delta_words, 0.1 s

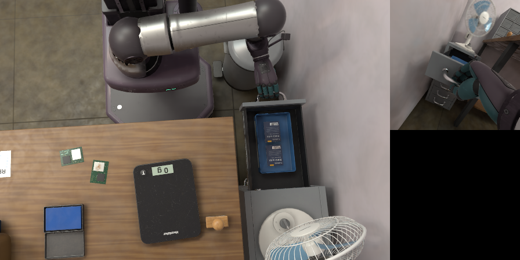R 300 1220 319, 32 81 -49, 6 -53 -85, 4, tips 16 41 122, 20 64 125, 4 55 125, -12 56 122, -28 67 110. Camera 1250, 0 99 14, 100 0 0

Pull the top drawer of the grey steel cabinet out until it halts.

R up 1 tipaway 0 open 30t499485501i500512500m501518499r500515500l500508500
